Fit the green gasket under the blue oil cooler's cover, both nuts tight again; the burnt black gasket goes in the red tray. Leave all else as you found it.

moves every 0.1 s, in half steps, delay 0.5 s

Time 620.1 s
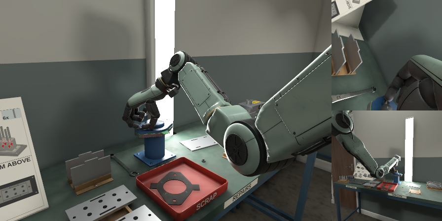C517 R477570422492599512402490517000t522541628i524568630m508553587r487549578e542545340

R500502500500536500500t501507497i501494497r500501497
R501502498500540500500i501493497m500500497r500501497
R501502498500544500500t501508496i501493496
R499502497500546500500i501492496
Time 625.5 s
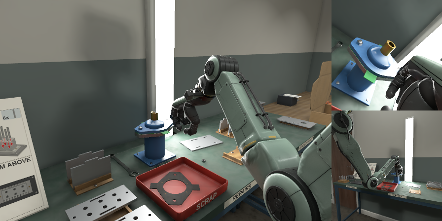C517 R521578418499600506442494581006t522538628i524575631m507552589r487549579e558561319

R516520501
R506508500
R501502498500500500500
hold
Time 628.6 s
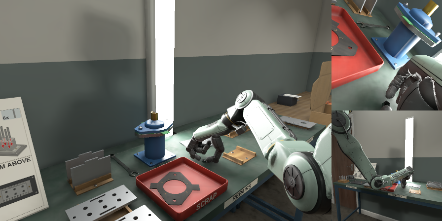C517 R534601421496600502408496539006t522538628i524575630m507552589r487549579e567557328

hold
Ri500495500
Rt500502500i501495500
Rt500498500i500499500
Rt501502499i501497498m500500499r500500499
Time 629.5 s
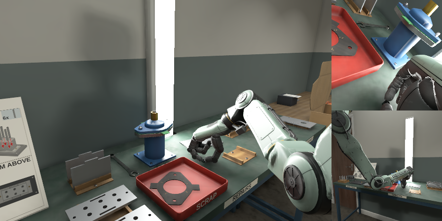C517 R534600421496600502408495539000t522542629i524569631m507552589r487549579e567557328

Rm500500496r500500497
Rm500500496r500501497
Rm500500496r500501497
hold
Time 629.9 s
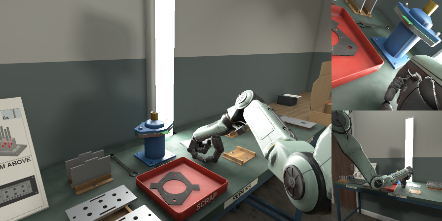C517 R534600421496600502408496539000t522542629i524569631m508552584r487549575e567557328

R500502500m500501497r500501497
hold
hold
R498500499m500501499r500501498
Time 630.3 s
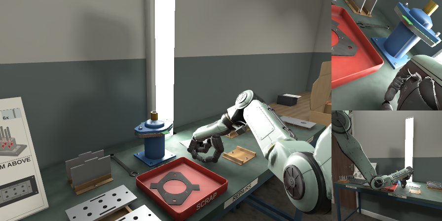C517 R534600421496600502408496539000t522542628i524569631m508552580r487550571e567557328

R498498499
R500494500
R500490500
R500484500
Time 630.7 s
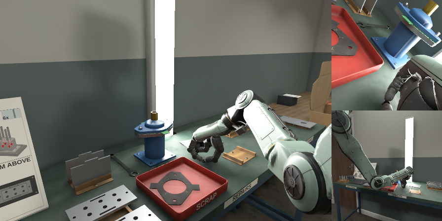C517 R534601421496600502408496539000t522542628i524569631m508553577r487551569e567557328

R500478500
R495466503500502500500
R487452507500506500500
R474434517498512499500
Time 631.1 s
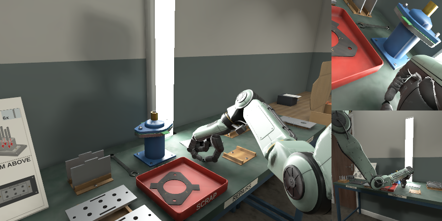C517 R534599421496600502408496539000t522542628i524569631m508554576r487551567e567557328

R461422525497520501500
R452416527497522501500
R449416528498522499500
R444418531500524500500
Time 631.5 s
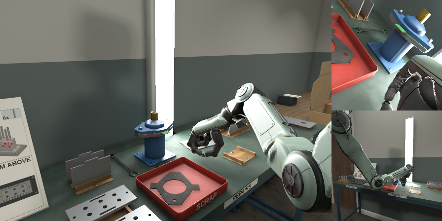C517 R532592422496600502409495541000t522542628i524569631m508554576r487551567e566556329

R439426533499524502500
R433440540499524502500
R428458542500524500500
R436486537500518500500
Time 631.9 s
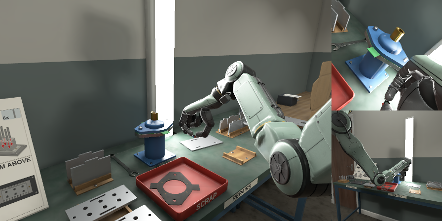C517 R521571428496600501418496557000t522542628i524569631m508554576r487551567e561552336

R452512527500512500500
R474526515500508500500
R490528505502504501500
R500520500
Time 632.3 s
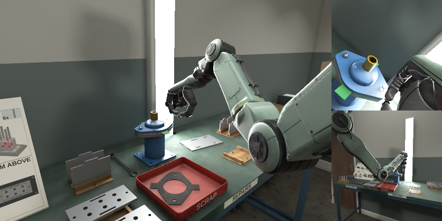C517 R508560436496600501428496570000t522542628i524569631m508554576r487551567e552544344

hold
hold
hold
R502504501
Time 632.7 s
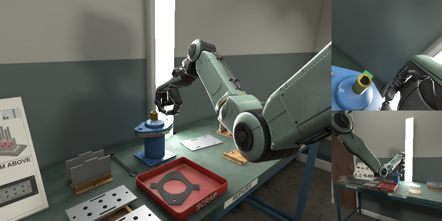C517 R500565440496600500433497574000t522542628i524569631m508554576r487551567e548543345

R502506501
R502506501
R500504500
R500504500
R500506500
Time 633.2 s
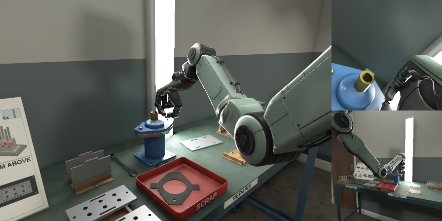C517 R501565440496600501433496574000t522542628i524569631m508554576r487551567e549543344

R500506500
R500504500
R500504500
hold
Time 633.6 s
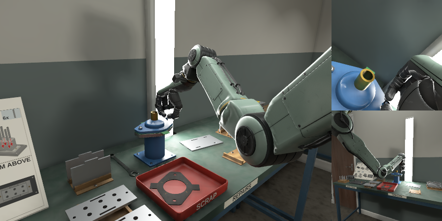C517 R501566440496600501433496574000t522542628i524569631m508554576r487551567e549544344

R500502500
hold
hold
Rt500504498i501496498
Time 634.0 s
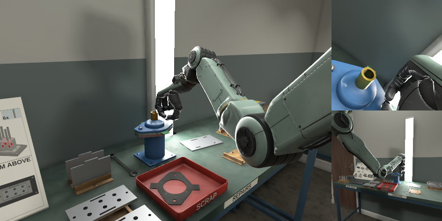C517 R501568440496600501433496574000t522542628i524569631m508554576r487551567e549544344

Rt500499500i500499500
Ri500501500
Rt500499500
Rt500498500i500502500
Ri500502500
Ri499503500m500499503r500499503
Rm500499508r500497507
Ri500502500m500498509r500498509
Rm500499508r500498507
Rm500500505r500500505
Rm500501504r500500503
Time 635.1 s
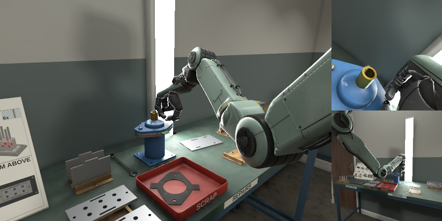C517 R501568440496600501433496574004t522540628i524571631m508554576r487551567e549544344

R501500498502500501500r500500502
R501500498506502502500
R502502501508504502500r500500501
R506502506506506502500
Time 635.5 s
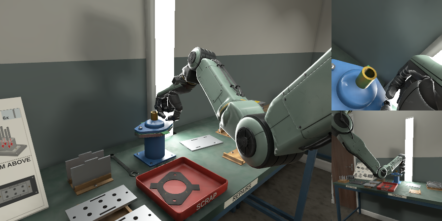C517 R501568440496600501433496574004t522539628i524573631m508552586r487548577e549544344

R512500510504504501500
R515500513
R512502510
hold
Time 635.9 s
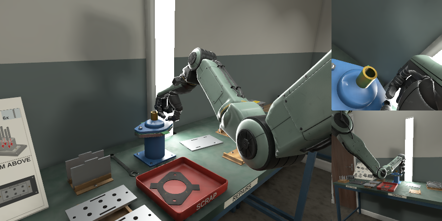C517 R501568440495600504434494575005t522539628i524573631m508553589r487548579e549546342

hold
hold
hold
R494500505
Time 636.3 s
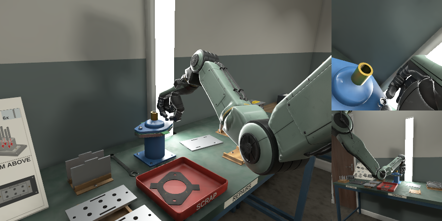C517 R504568443494600506436491576005t522539628i524573631m508553589r487548580e550546342

R488500505
R476498497
R468498488
R467500477t503502500
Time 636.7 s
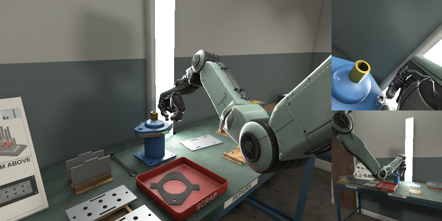C517 R504568443494600506436491576005t522539628i524573631m508553589r487548580e550546342

R473502473t506504499
R490502478t505505499
R514502488t502504499
R535500501t500501500
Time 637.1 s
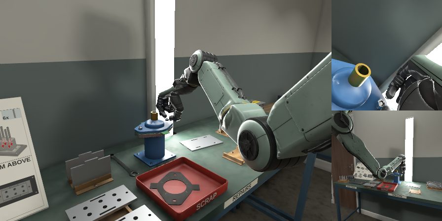C517 R501568443494600506436492576007t518537629i524573631m508553589r487548580e549545342

R540500513
R528500519t499499500
R518502524i500497499
R500502521i500497499
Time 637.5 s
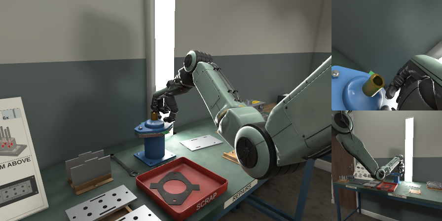C517 R498568438494600506435491576003t523540629i524573631m508553589r487548580e548548339

R481500513i500499500
R467500498
R464498489
R469498478502500501500
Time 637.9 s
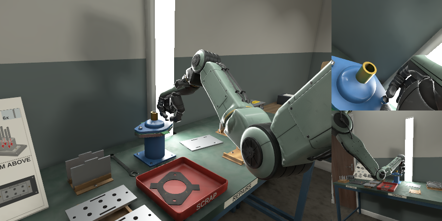C517 R504568441494600506436491576004t523540629i524574631m508553589r487548580e551546341

R475500473
R490502478t505505498
R514502488t502504499
R535500501t500501500
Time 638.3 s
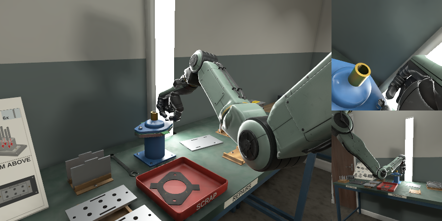C517 R501568443494600506436492576006t519537629i524573631m508553589r487548580e549545342

R540500513
R529502520t499499500
R517502524
R498502520i500498499
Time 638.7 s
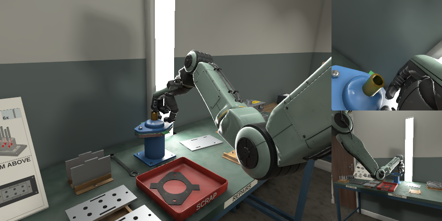C517 R498568438494600507435491576004t523540628i524573631m508553589r487548580e549548339

R481500513
R469500499
R464498487
R469498478
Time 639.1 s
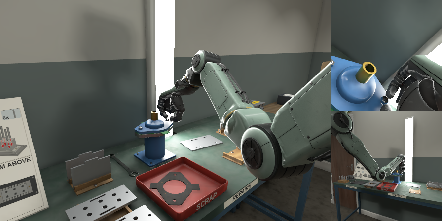C517 R504568441494600507436491576004t522540629i524574631m508553589r487548580e551547341

R475500473t505504499
R490502478
R514502488
R535500503t500501500
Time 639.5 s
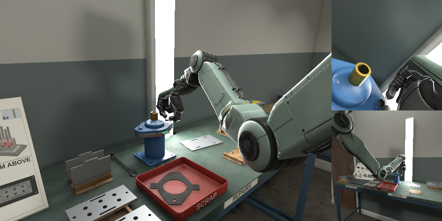C517 R501568443494600507436491576006t519537629i524573630m508553589r487548580e549545342

R540500513t499500500
R529500520
R519502525
R500502521
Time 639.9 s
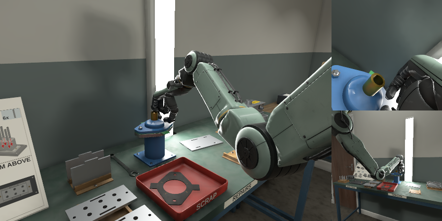C517 R498569438494600507436491576004t523540629i524573630m508553589r487548580e549548338

R479500512
R467500498
R464498487
R469498478
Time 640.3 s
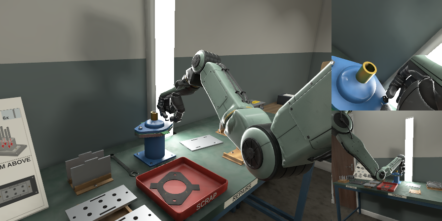C517 R504568441494600507436491576004t522540628i524573631m508553589r487548580e551547341

R475500473t505503499
R490502478t505505498
R512502487
R534500500t500501500
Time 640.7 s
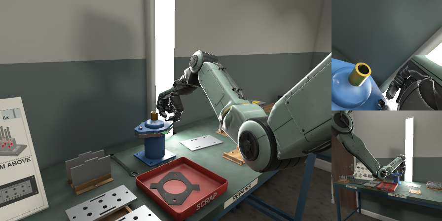C517 R500568442494600507436491576007t518537629i524573630m508553589r487548580e549545342

R540500513
R529500520
R519502525t499499500
R500502521
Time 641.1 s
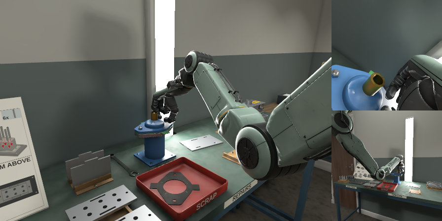C517 R498569438494600507435491576004t523540628i524573630m508553589r487548580e549548338

R481500513
R467500498
R464498487
R469498478
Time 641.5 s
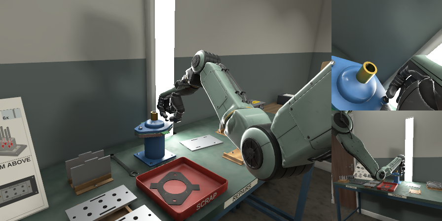C517 R504568441494600507436491576004t523540629i524573631m508553589r487548580e551547341

R477500474t505504499
R492502479t505505498
R512502487
R533500502t500501500
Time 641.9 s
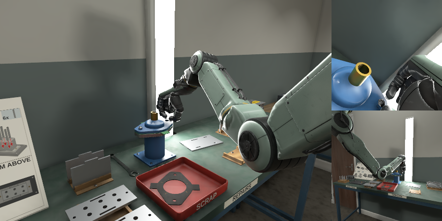C517 R501569443494600507436491576007t519537629i524573630m508553589r487548580e549546342

R540500513
R529500520t499499501
R519502525
R498502520
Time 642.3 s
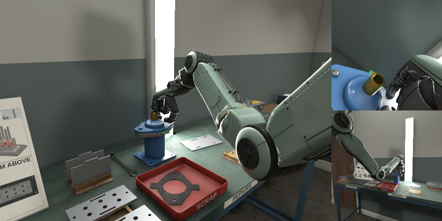C517 R498569438494600507436491576004t523540628i524573630m508553589r487548580e549548338

R479500512
R469500499
R464498487
R469498478
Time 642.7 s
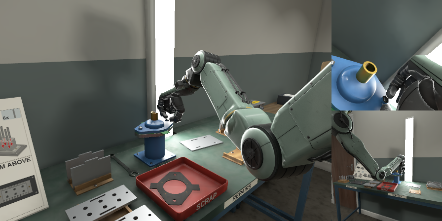C517 R504569441494600507436491576004t523540629i524573631m508553589r487548580e551547341

R477502474t504504498
R492504479t504506498
R512502487
R534500500t500501500
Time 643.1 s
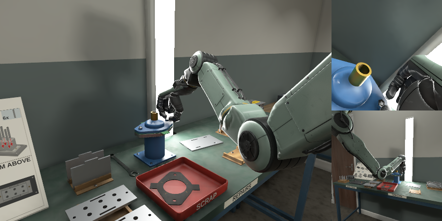C517 R500569442494600507436491576007t519536630i524573630m508553589r487548580e549545342

R541500511t499499500
R525500520
R516502524
R505502516
